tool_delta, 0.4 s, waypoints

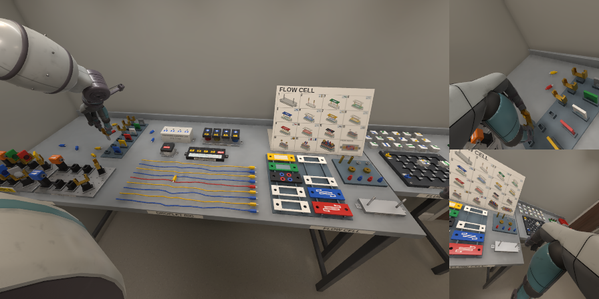R 480 338 184, 0 100 0, 59 0 81, 119, tips 21 -14 152, 30 130 154, 6 130 155. L -551 447 676, -1 100 0, 91 1 -41, 21, tips 21 -28 153, 23 -83 155, 9 -55 82. Base. Head 36 40. Camera 560, 0 64 77, 100 0 0

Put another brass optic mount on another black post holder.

R500500500500500500500t500500500 L439519498499500553485t500491498i501510498m500499498 B500500500
